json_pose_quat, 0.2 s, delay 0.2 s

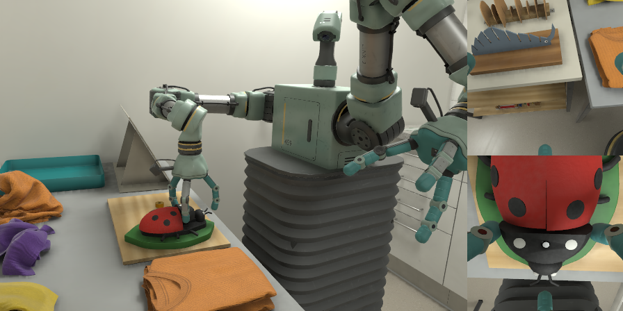R 425 -14 78, -1 1 -100, -55 -84 0, 102, tips 0 -56 147, 47 30 147, -56 32 146. L 309 499 269, 79 -2 -62, 18 -95 26, 142, tips 0 82 147, 71 -41 147, -71 -41 147. Base. Camera 761 832 444, -46 -85 -24, -88 47 3
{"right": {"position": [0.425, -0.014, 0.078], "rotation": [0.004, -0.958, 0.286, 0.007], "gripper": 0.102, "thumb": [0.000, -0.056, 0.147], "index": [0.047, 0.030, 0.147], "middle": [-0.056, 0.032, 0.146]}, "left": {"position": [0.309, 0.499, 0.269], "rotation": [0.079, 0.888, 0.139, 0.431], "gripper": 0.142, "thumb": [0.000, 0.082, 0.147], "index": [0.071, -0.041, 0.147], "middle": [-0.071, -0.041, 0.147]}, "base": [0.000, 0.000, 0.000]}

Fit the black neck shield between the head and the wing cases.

{"right": {"position": [0.426, -0.014, 0.068], "gripper": 0.087, "thumb": [0.000, -0.047, 0.147], "index": [0.038, 0.021, 0.147], "middle": [-0.057, 0.033, 0.147]}}
